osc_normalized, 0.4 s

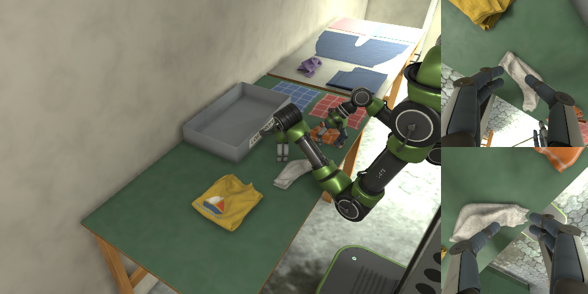R 387 -131 100, 7 6 -100, -73 -68 -9, 49, tips 0 -33 145, 12 33 147, -12 32 147. L 500 96 142, 0 0 -100, 60 -80 0, 34, tips 0 26 146, 12 -25 147, -12 -25 147. Base. Camera 55 1034 1004, 48 -61 -62, -81 -59 -4

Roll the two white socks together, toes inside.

[-0.104, 0.054, -0.147, 0.105, -0.116, -0.051, 0.22, 0.000, 0.000, 0.000, 0.000, 0.000, 0.000, 0.000, 0.000, 0.000, 0.000, 0.000, 0.000, 0.000, 0.000, 0.000, 0.46, 0.000, 0.000, 0.000, 0.000, 0.000, 0.000, 0.000, 0.000, 0.000, 0.000, 0.000, 0.000]
